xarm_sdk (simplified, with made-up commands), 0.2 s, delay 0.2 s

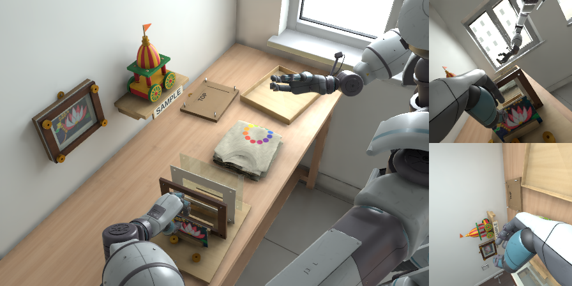R 543 -276 264, 45 78 43, 76 -9 -64, 26, tips 22 35 153, 34 81 155, 9 82 155. L 564 305 142, 4 -47 -88, -7 88 -47, 19, tips 22 -38 153, 30 -78 155, 6 -78 154. Base. Camera 115 820 1112, 38 -60 -71, -85 -53 -1
right.set_servo_cartesian([543.1, -275.8, 263.6, -56.4, -39.2, -53.1])
right.set_gripper_position(188)
right.move_thumb(21.5, 34.5, 153.0)
right.move_index(33.7, 80.8, 154.5)
right.move_middle(8.9, 81.7, 154.7)
left.set_servo_cartesian([564.3, 305.4, 142.3, -152.1, 0.3, -175.4])
left.set_gripper_position(139)
left.move_thumb(21.7, -38.2, 153.2)
left.move_index(29.5, -77.9, 155.0)
left.move_middle(5.9, -78.2, 154.3)
base.move(0.0, 0.0, 0.0)

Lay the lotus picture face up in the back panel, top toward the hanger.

right.set_servo_cartesian([543.2, -275.7, 264.1, -56.3, -39.2, -53.1])
right.set_gripper_position(189)
right.move_thumb(21.5, 34.8, 153.4)
right.move_index(33.7, 81.0, 154.6)
right.move_middle(8.8, 81.2, 155.1)
left.set_servo_cartesian([564.8, 292.6, 114.5, -152.1, 0.5, -175.4])
left.set_gripper_position(141)
left.move_thumb(21.8, -38.1, 153.2)
left.move_index(29.5, -77.8, 154.3)
left.move_middle(5.9, -78.0, 153.9)
